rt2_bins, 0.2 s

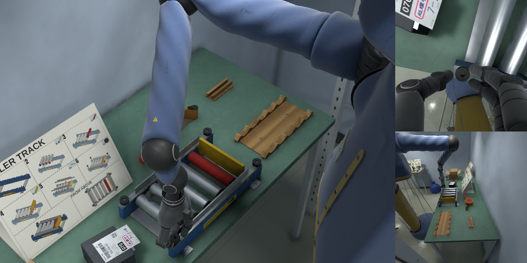R 535 -91 98, 0 -1 -100, -34 -94 1, 29, tips 0 -26 176, 15 25 178, -15 25 178. Base. Camera 296 779 1460, 14 -68 -72, -98 -20 1

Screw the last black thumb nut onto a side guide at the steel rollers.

0 127 128 128 128 128 200 207 128 128 128 128 128 128 128 128 128 128 128 128
